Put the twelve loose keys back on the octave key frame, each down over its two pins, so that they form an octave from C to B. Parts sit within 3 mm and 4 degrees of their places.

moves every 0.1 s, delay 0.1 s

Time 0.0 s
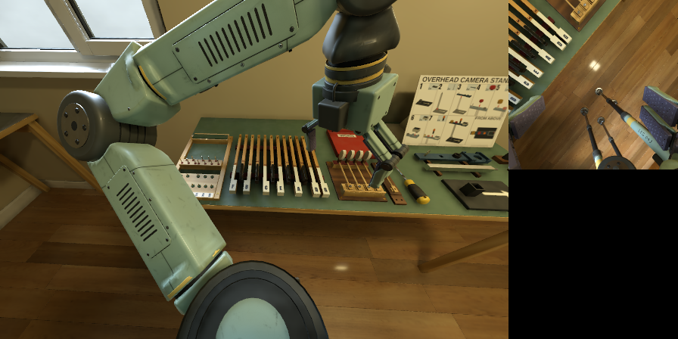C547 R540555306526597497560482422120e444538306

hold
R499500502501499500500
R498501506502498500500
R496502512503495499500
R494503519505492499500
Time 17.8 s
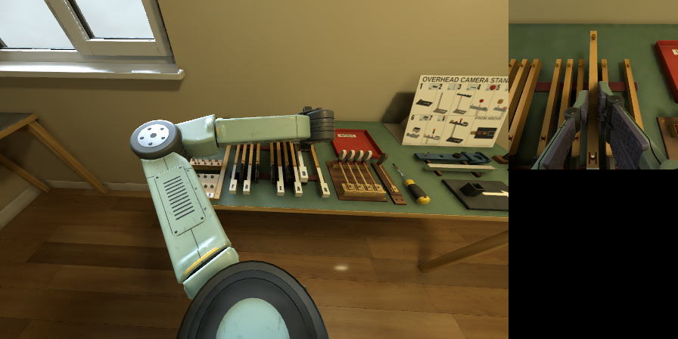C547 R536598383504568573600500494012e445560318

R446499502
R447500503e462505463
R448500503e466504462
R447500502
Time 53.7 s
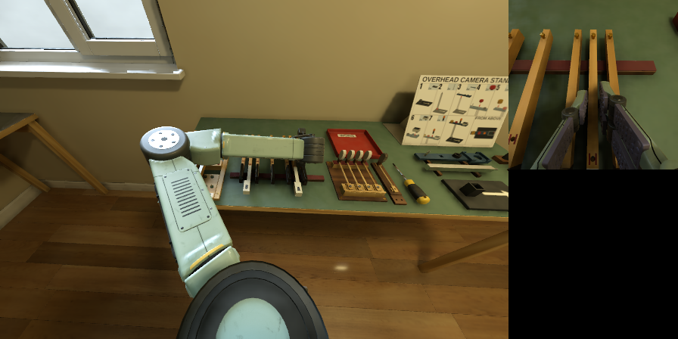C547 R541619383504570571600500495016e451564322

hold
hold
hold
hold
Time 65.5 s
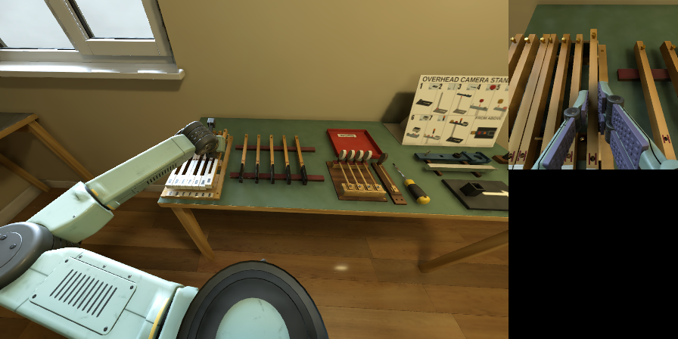C547 R464613387504570571600500495012e411572269

R500505499
R500505500
hold
hold
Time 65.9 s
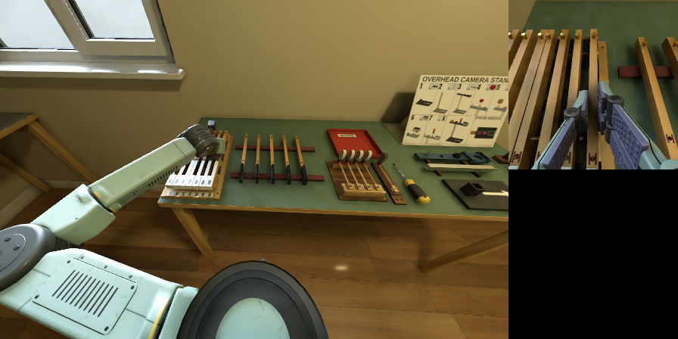C547 R464615387504571571600500495012e411573269

hold
R500500500500500500510
R500500500500500500504
R500497500
R500493500
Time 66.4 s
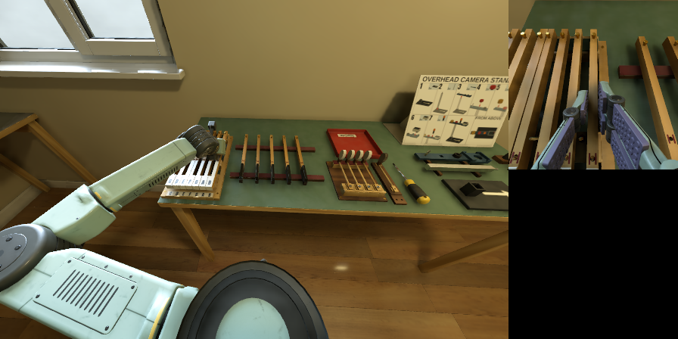C547 R464615387504571571600500495016e411573269

R501486499
R501478499
R506477494496500500500
R515484484490500501500
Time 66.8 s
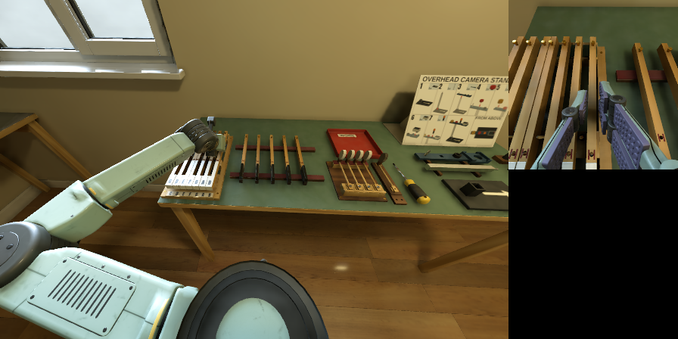C547 R465608386504571570600500495016e412568269

R522491478486500501500
R522496477484500501500e510472515
R521499478482500500500
R521500478481500500500
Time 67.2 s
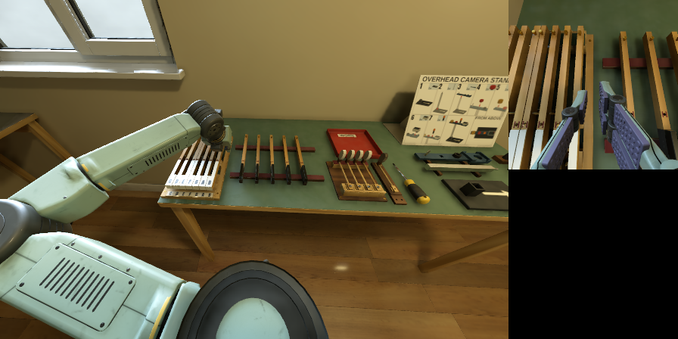C547 R473604377502584554600500495016e416556275

R521502478482500501500
R521503478482500501500
R521505478484500501500
R519509479486500500500
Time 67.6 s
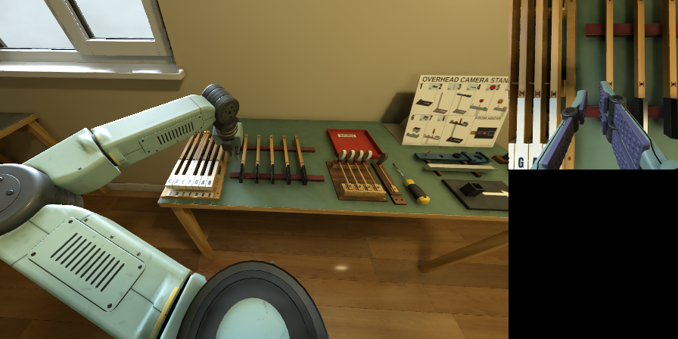C547 R483605367501596529600500495016e421550284

R514511485490500500500
R508511492
R502508498498500500500
hold
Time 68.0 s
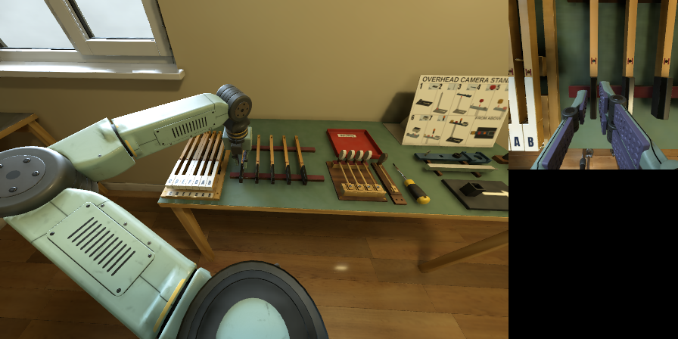C547 R488609362501598518600500495016e423550287

hold
R500500500
hold
R500502500
R500504501
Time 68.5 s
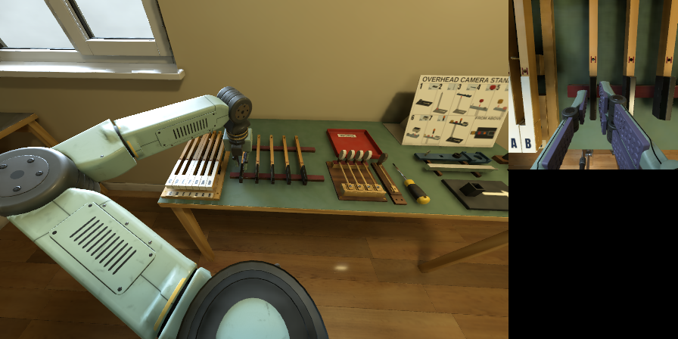C547 R488610362501599517600500495016e423550288

R500507501
R500511500
R500510500
R500506500
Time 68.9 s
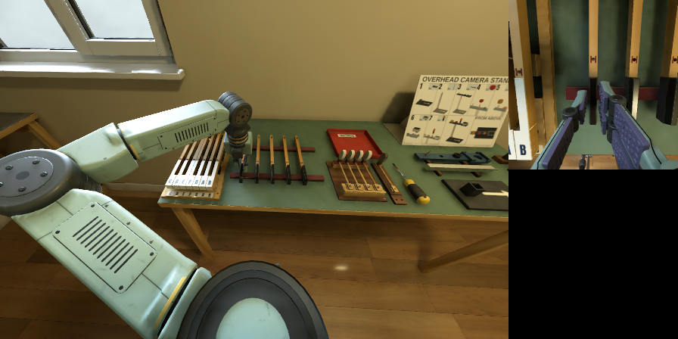C547 R488614362501599517600500495016e422552288

hold
hold
R500500500500500500484
hold
hold
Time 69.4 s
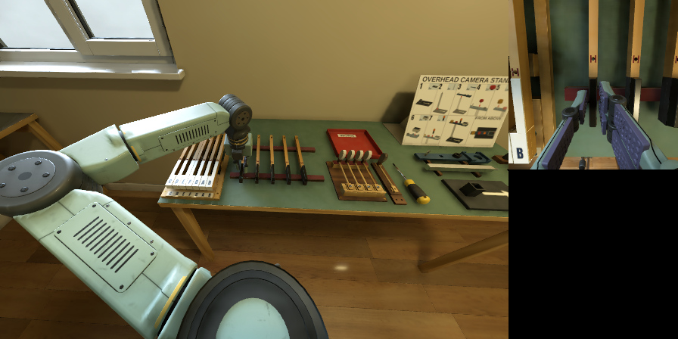C547 R488615362501599517600500495015e422552288

hold
hold
hold
R500499500
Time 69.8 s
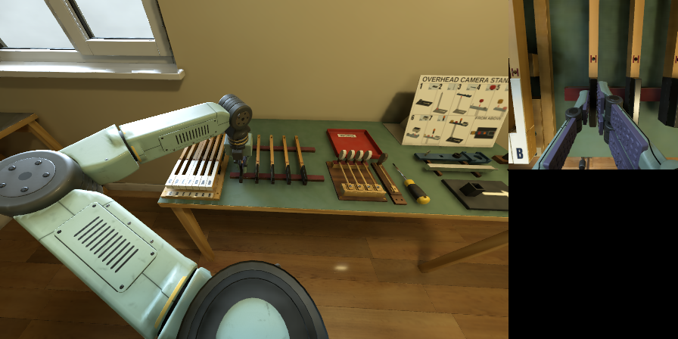C547 R488615362501599517600500495009e422552288

R500495500
R500489500
R500481500
R498475500
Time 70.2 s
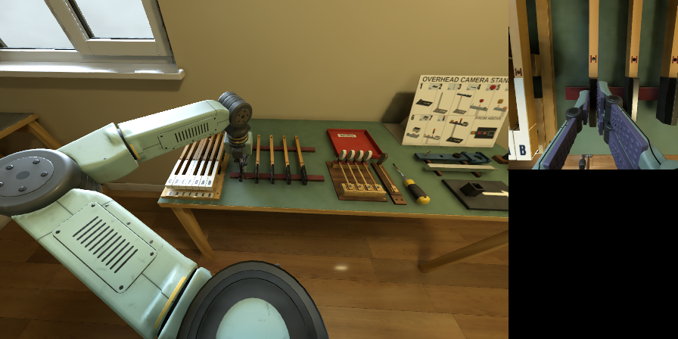C547 R488611362501599517600500495009e423550288

R490472501
R479474501
R465479501
R454486502
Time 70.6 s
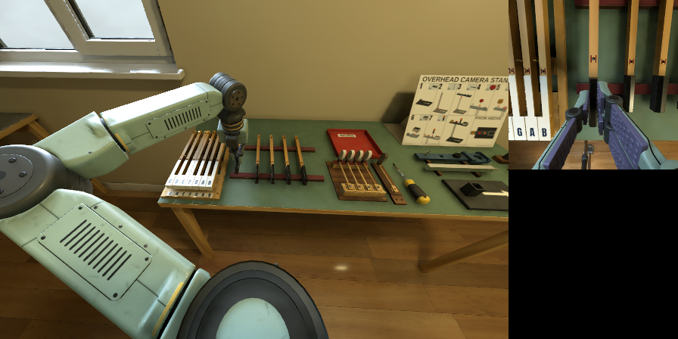C547 R481600362501599517600500495009e421547282

R448493502
R448497502501499500500
R448499503
R448500503501500500500
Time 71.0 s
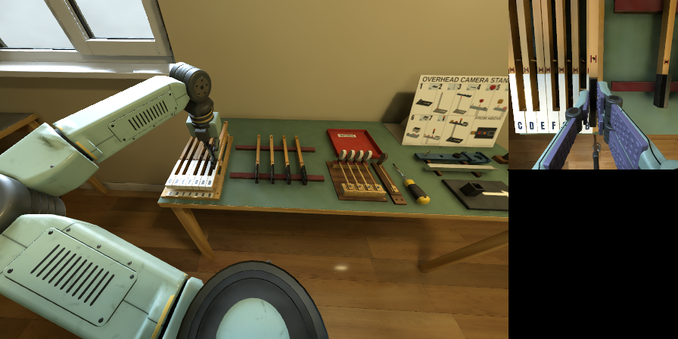C547 R458597363502598518600499496009e416550272

R449503502
R449505502
R457506502
R466508501
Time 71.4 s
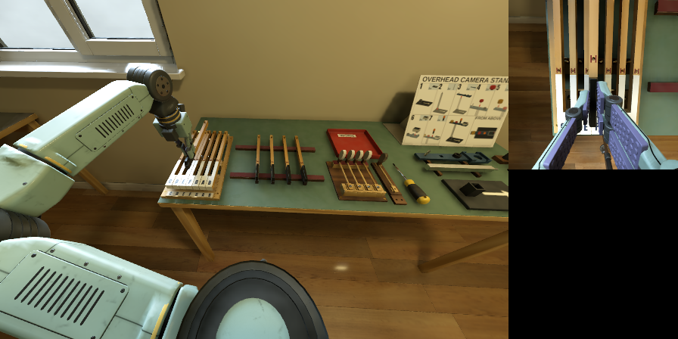C547 R436598364502598518600498495009e414555267

R480509501
R492509501
R498506500
R499504499
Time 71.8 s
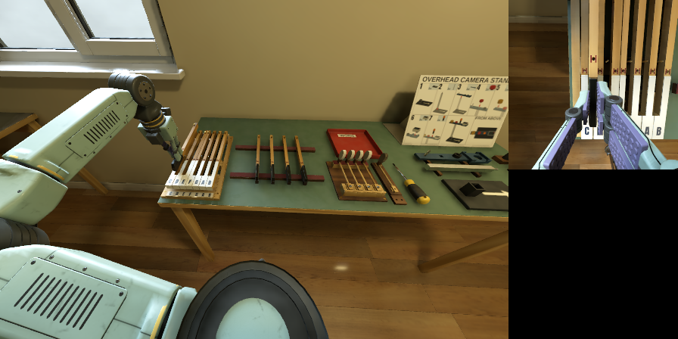C547 R429602365502598518600499495009e413557266

R500502500
R500501500
R500501500
hold
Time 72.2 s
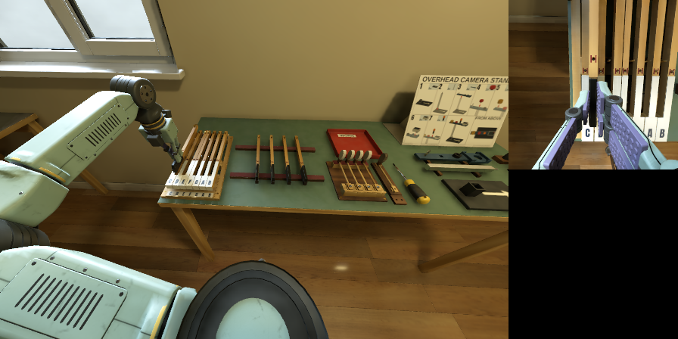C547 R428603365502598518600499495009e413557265

hold
hold
R501501500
R501503500501500500500
R500504500
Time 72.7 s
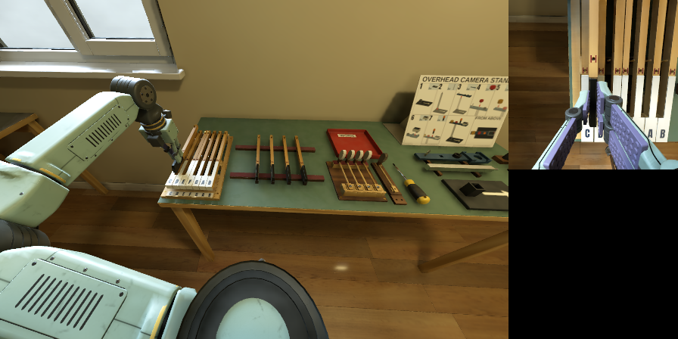C547 R429604365502598519600499495009e412558265

R500504500
R500504500
R500505500502500500500
R500505499
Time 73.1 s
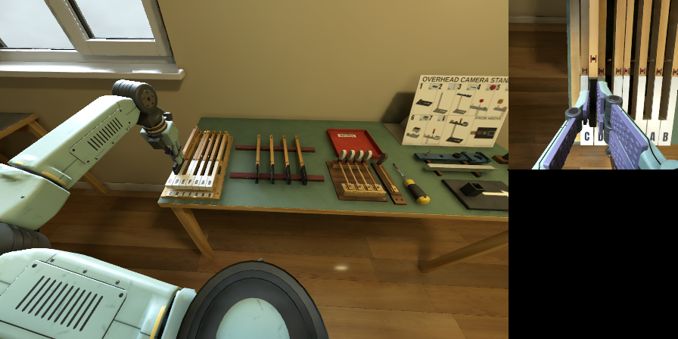C547 R429606365502598520600499496009e412559264

R500504499502500500500
R500505500
R500505500
R500505500499500500500
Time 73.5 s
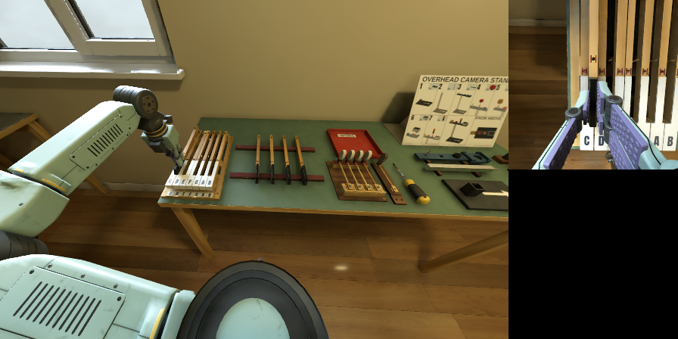C547 R429608364502598522600499496009e411560263

R500505500498500500500
R500505501497500500500
R500505501497500500500
R500503501
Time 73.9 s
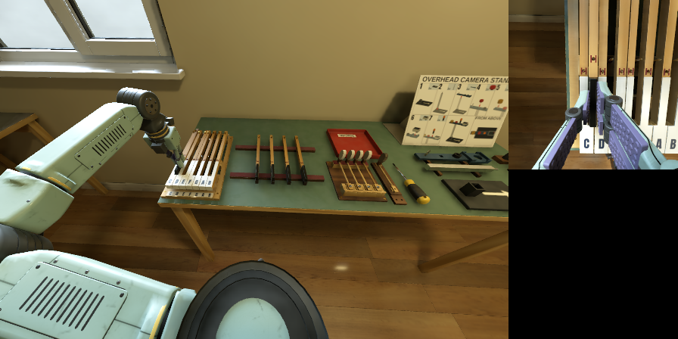C547 R429610365502598518600499496009e412561265

hold
R500500500
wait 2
R500500500499500500510
R500500500499500500506
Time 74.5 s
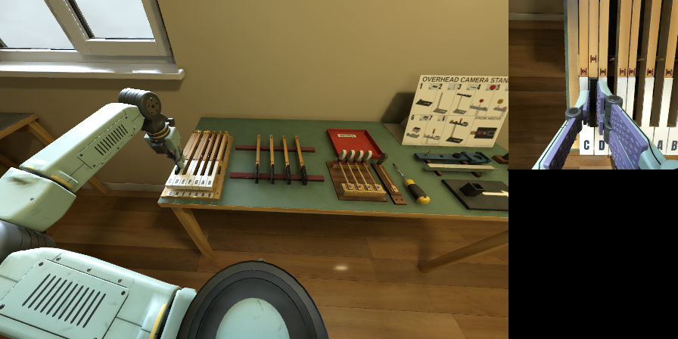C547 R429610365502598517600499496009e412560266

hold
hold
R500497500
R500493500
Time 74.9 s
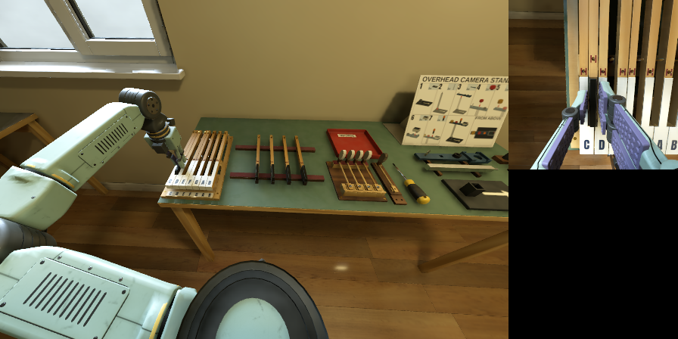C547 R429610365502599517600499496015e412560266

R503487500
R509481499
R520480499
R535484499
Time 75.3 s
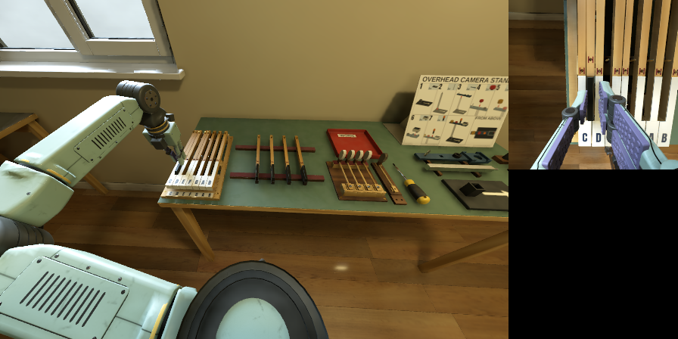C547 R431604365502599517600499496015e413556267

R545491498e504493510
R550496498500500501500
R552498498
R550499498500501500500
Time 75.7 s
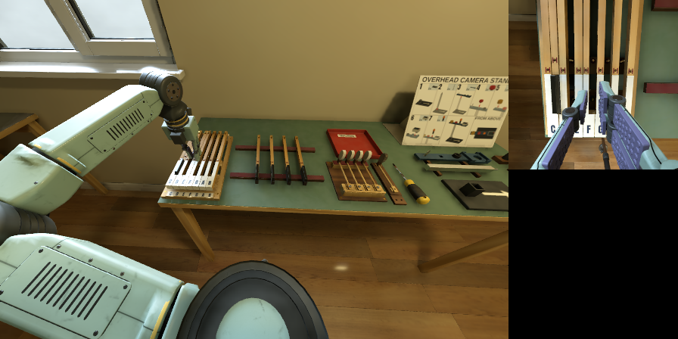C547 R451600364501599517600500496015e416553272

R552500497
R550500497
R550501498
R551501498
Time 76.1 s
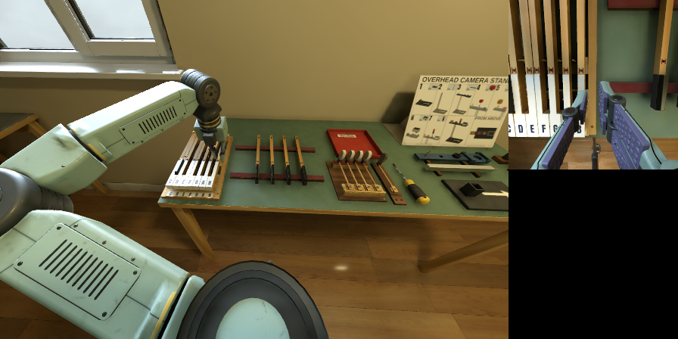C547 R474600362501599517600500495015e420548281

R551504498
R548508498
R542513498
R532518498
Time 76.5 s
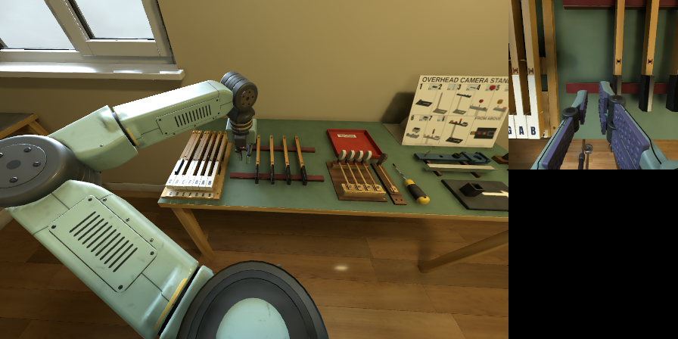C547 R496603361501599517600500495015e428546293

R520518499
R508514499500501500500
R501509500
hold
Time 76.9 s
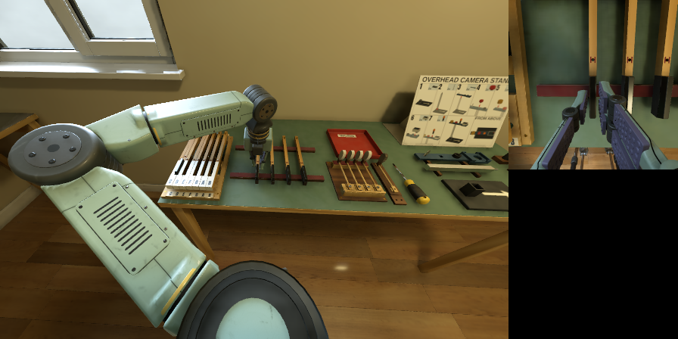C547 R503610361500599517600501494015e430547297

hold
hold
R500502500
R500506500500500499500
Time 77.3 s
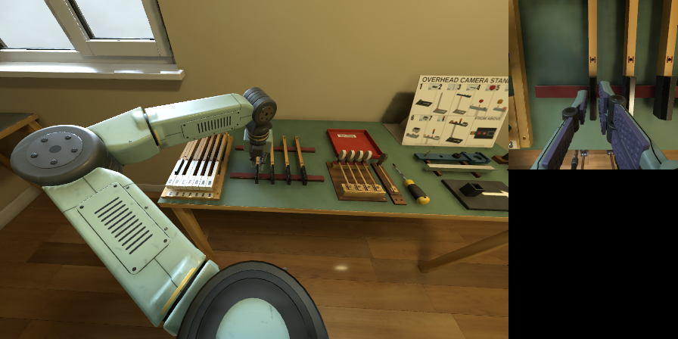C547 R503611361501599517600500494015e430547297

R500510500
R499511500
R500507500
R500503500
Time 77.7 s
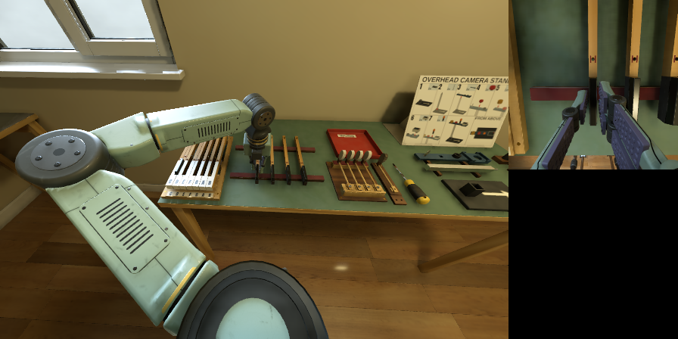C547 R503614361501599517600500494015e429549297

R500501500
R500501500499500500485
hold
R500500500500500500500
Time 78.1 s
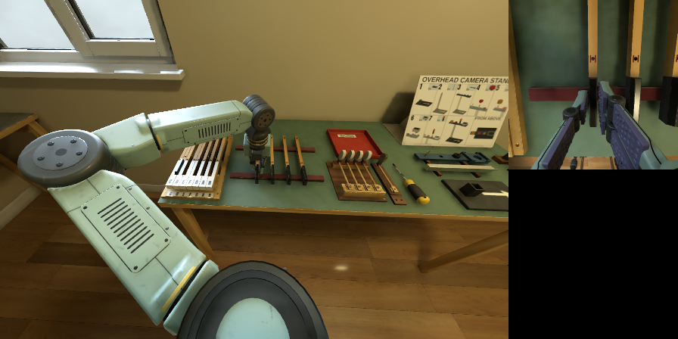C547 R503615361501599516600500494010e429550297

hold
hold
hold
R500499500
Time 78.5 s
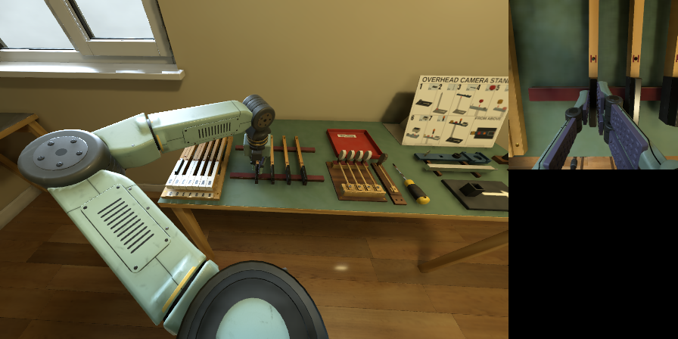C547 R503615361501599516600500494009e429550297

R500495500
R500489500
R500481500
R499475500
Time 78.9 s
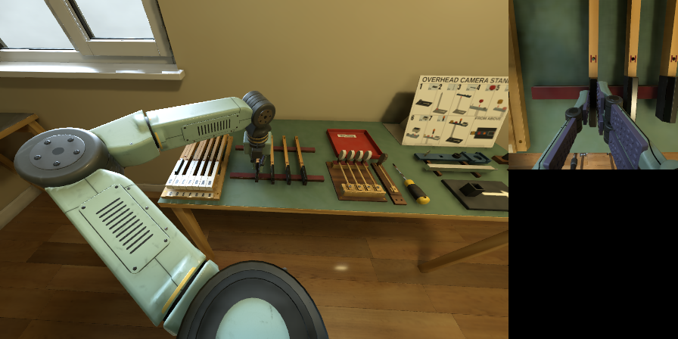C547 R503610361501599516600500494009e430548297

R492472501e497498494
R482473501e491511493
R467478502e485513485
R455484502e482508476
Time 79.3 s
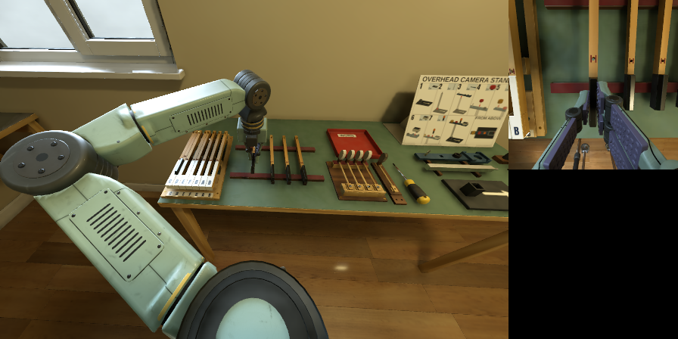C547 R494598362502599517600499494009e426549292

R450491502501499500500
R449496503
R447499503
R448500502
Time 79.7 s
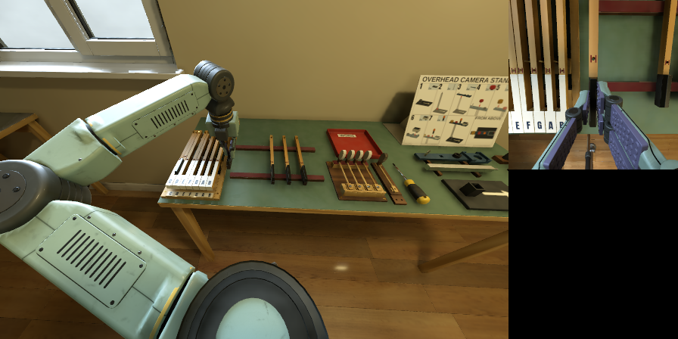C547 R472596363502598517600499495009e419553281

R448500502e490502475
R449501502501499500500e492502478
R450503502
R451506502
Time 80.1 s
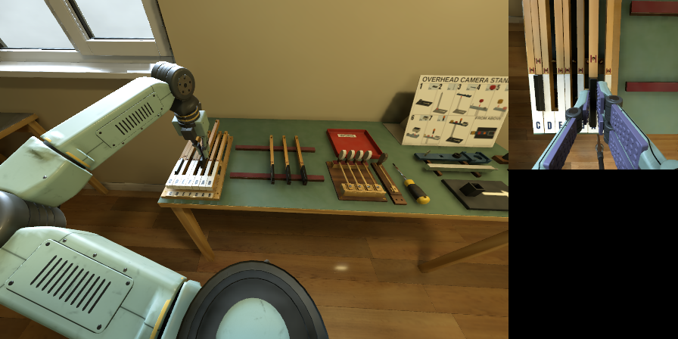C547 R449597364502598518600498496009e414555271

R459509502
R469511502
R482512501
R494510500
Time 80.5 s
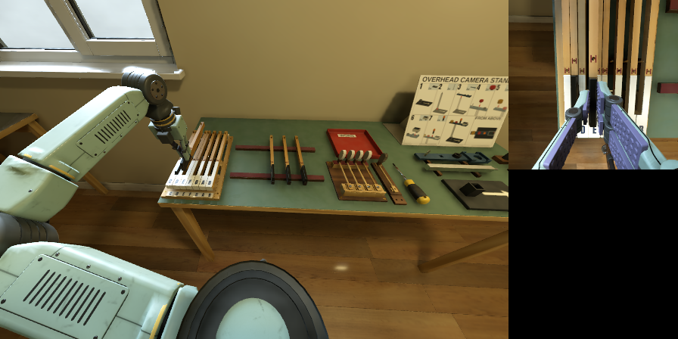C547 R435601364502598518600498496009e413559267

R500506500
hold
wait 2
R500501500
R500504500501500500500
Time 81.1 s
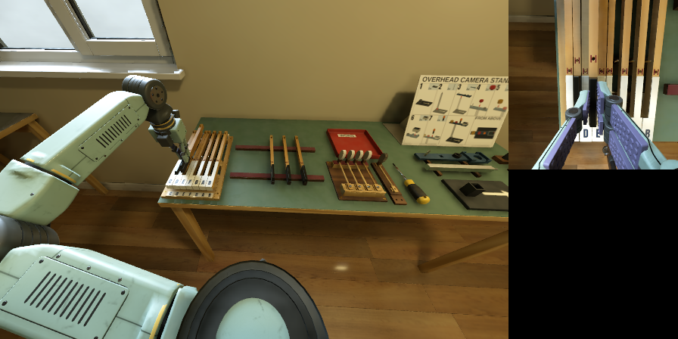C547 R435603364502598518600499496009e412560267

R500505499
R500505499
R500504500
R500504500502500500500
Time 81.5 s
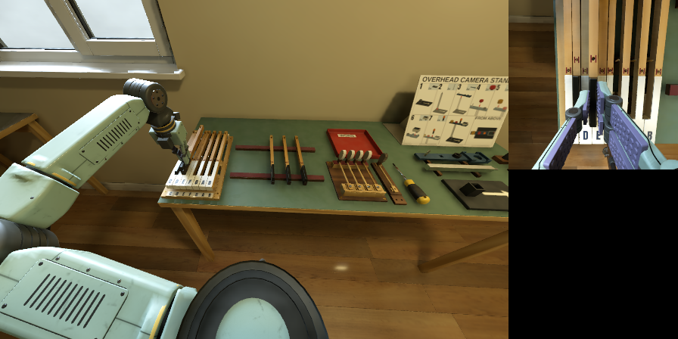C547 R435605364502598519600499496009e412561266

R500505500
R500505499502500500500
R500505499
R500505500
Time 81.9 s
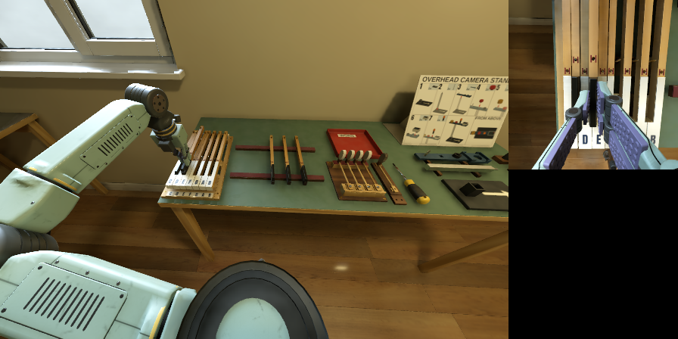C547 R435607364502598521600499496009e411563265

R500505500499500500500
R500505501498500500500
R500504501497500500500
R500504501497500500500
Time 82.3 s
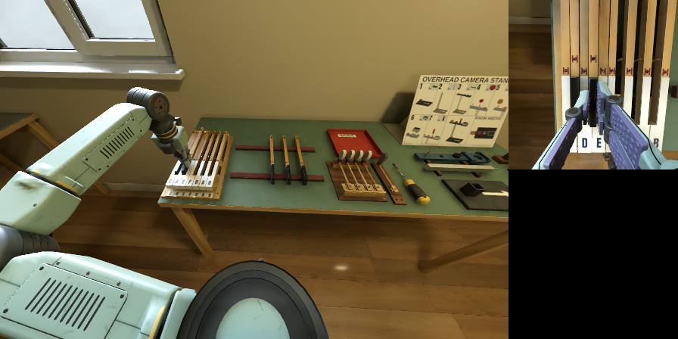C547 R435609364502598519600499496009e412563266

R500503501
hold
hold
hold
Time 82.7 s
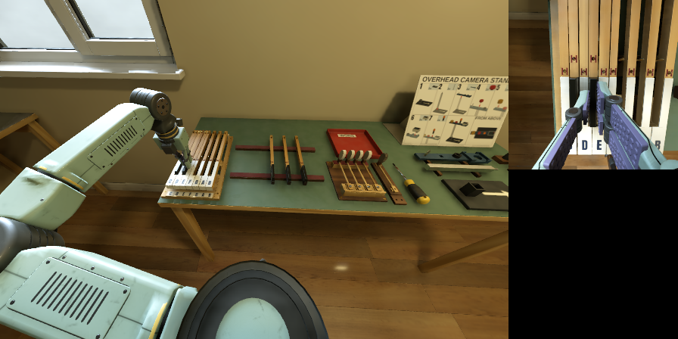C547 R435611364502598517600499496009e412563267

R500500500500500500510
R500500500500500500506
hold
hold
R500497500
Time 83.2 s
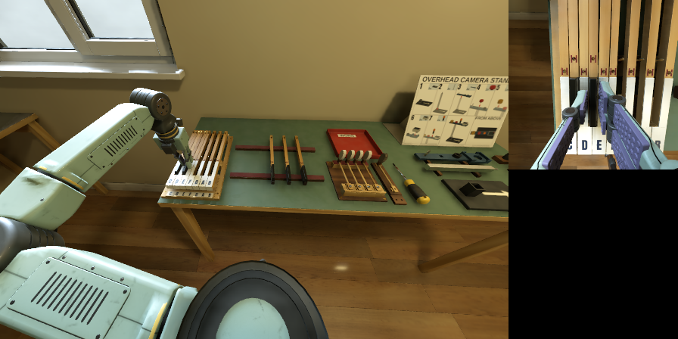C547 R435611365502598517600499496015e412563267

R500492500
R504486499
R512479499
R525479499
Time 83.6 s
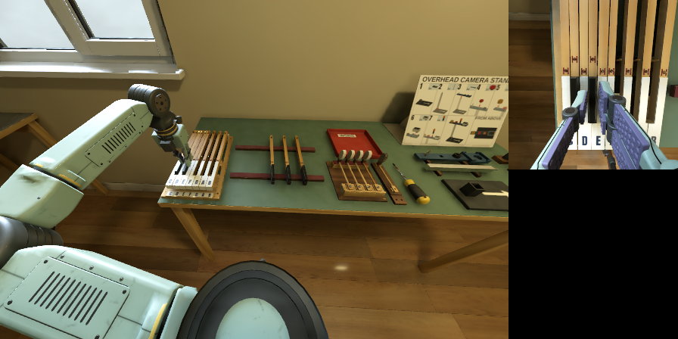C547 R437606364502598517600499496015e413560268

R541484499
R550491498
R555495497
R554498497
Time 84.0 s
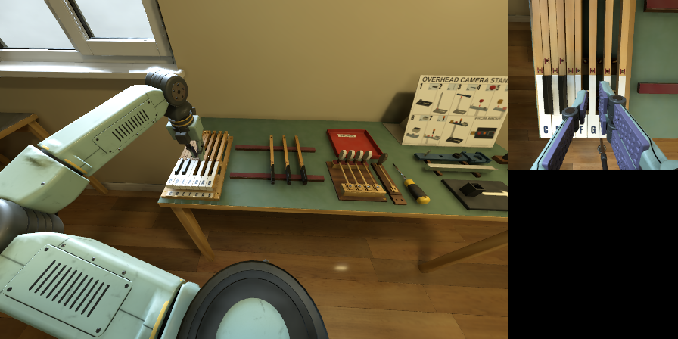C547 R455600363501598517600499496015e416554274

R556500498
R556501498500501500500
R555500498
R555500497
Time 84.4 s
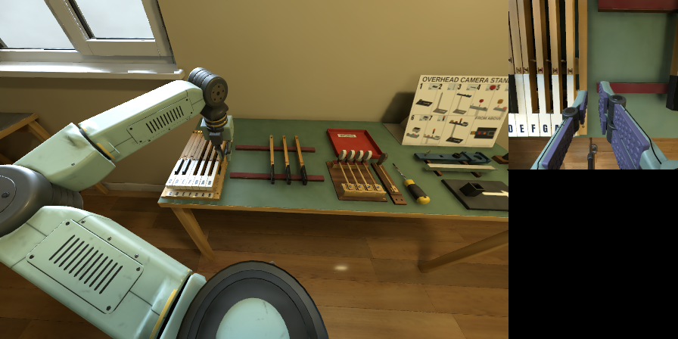C547 R480600362501598517600500495015e422550285

R554501497
R554503498e523495533
R553507498
R548513498
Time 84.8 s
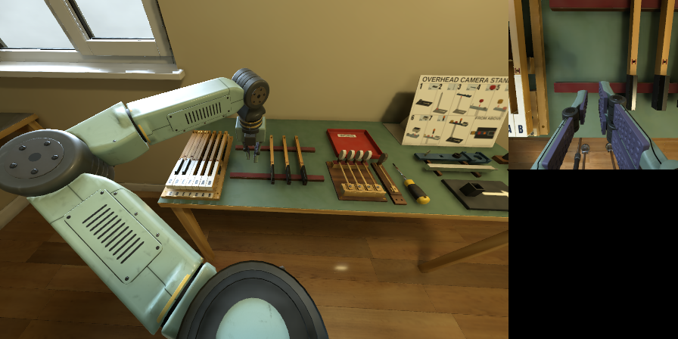C547 R504600361501598517600500495015e432546299

R536519498
R523520499500501500500
R510516500
R502510499
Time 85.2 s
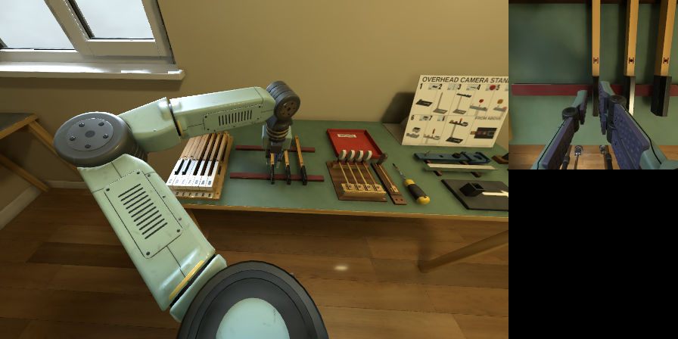C547 R517608360500599517600501494015e438547307

hold
hold
hold
hold
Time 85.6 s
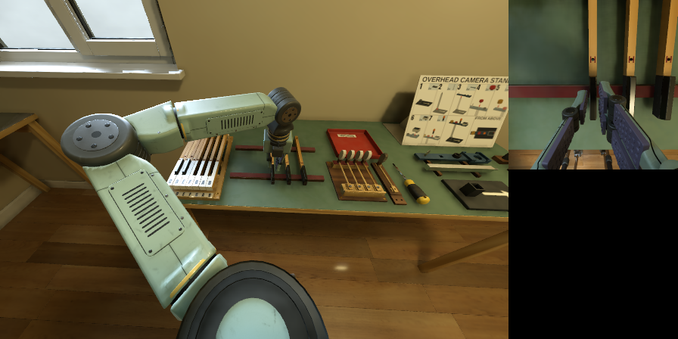C547 R518610360501599517600500494015e438548306

R500503501500499500500
R500506501
R500509500
R500511500
R500508500
